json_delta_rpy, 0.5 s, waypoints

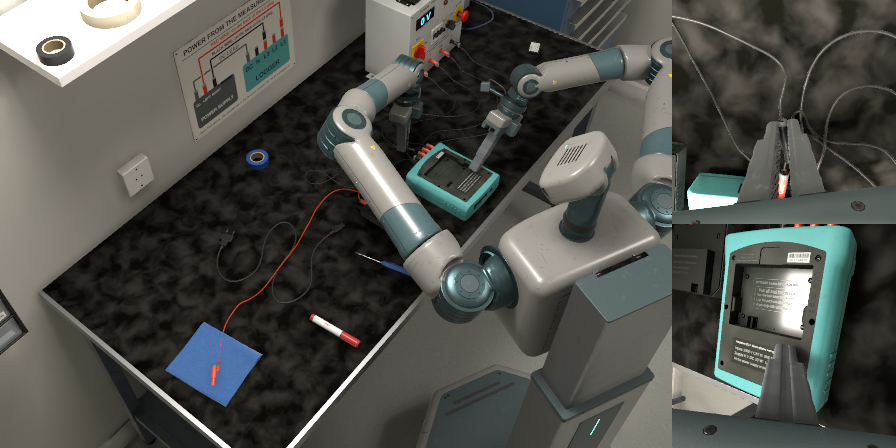R 501 -79 71, -9 52 -85, 38 -77 -51, 0. L 680 43 45, 1 0 -100, 69 -73 0, 10. Base. Camera -600 790 1501, 59 -25 -77, -42 -91 -3

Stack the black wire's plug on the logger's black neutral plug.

{"right": {"position": {"x": 0.1, "y": -0.8, "z": -9.8}, "rotation": {"roll": -0.7, "pitch": -0.1, "yaw": 0.0}}, "left": {"position": {"x": -11.9, "y": -4.5, "z": 1.6}, "rotation": {"roll": -0.2, "pitch": 0.5, "yaw": 0.5}, "grip": 0.00}, "base": {"forward": 0.1, "left": 0.1, "turn_left": 0.0}}
